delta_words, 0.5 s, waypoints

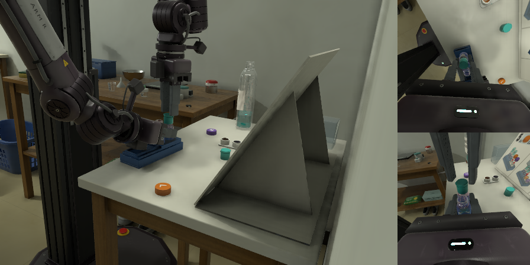R -67 241 728, 54 31 79, 83 0 -56, 26. L -61 184 735, 0 100 0, 57 0 -82, 31. Base. Camera 289, 2 31 95, 100 -5 0

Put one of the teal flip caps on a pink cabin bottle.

R right 0 tipaway 0 close 26 L left 1 up 1 away 1 ccw 65 B500500500
